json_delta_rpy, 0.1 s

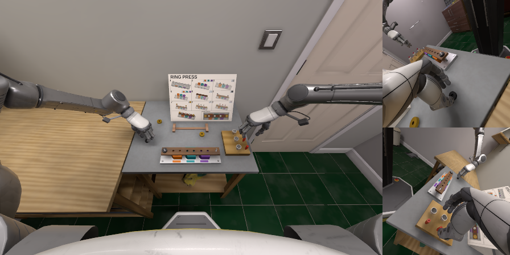R 499 -285 122, 0 0 -100, 0 100 0, 50, tips 13 18 134, 25 84 136, 7 84 135, -11 43 71. L 538 249 42, -1 0 -100, 39 92 0, 30, tips 15 -27 134, 25 -74 136, 7 -74 135, -11 -43 71. Base. Head 0 50. Camera 133 0 608, 64 0 -77, 0 -100 0

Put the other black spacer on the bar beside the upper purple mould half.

{"left": {"position": {"x": 0.0, "y": 0.1, "z": -3.2}, "rotation": {"roll": -0.2, "pitch": -0.1, "yaw": -0.6}, "grip": 0.30}}
